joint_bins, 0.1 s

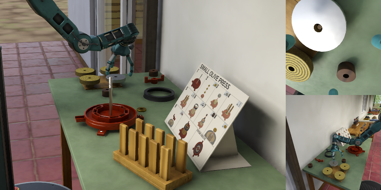R joints -19 34 69 48 -102 110, 473 236 103, -18 6 -98, 22 -97 -10, 128, tips 0 -72 152, 63 36 152, -63 36 152. Torso joints 702. Base. Camera 195 -1771 723, 19 92 -35, 98 -20 3

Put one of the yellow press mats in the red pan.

128 125 134 128 126 131 222 128 128 128 128 128 128 128 128 128 128 147 128 138
